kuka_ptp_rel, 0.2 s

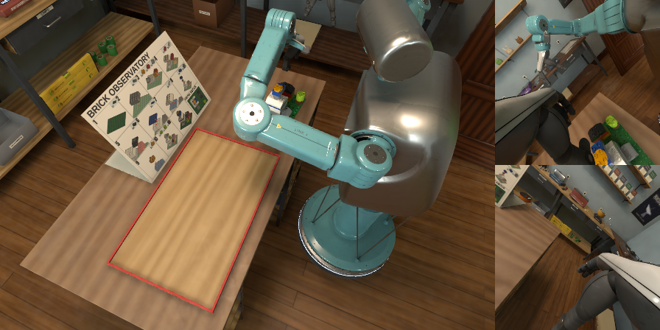R joints 128 98 -76 131 -95 92 -138, 419 -420 204, 0 0 -100, 98 -20 0, 96, tips 15 -12 123, 21 106 124, 4 106 125. L joints 114 9 -69 96 103 -74 -5, 426 -100 214, 0 1 -100, 9 100 1, 32, tips 15 -14 109, 15 -79 109, 6 -44 74. Torso joints 143. Base. Camera 229 743 888, 21 -51 -83, -92 -40 1

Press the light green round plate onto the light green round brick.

END
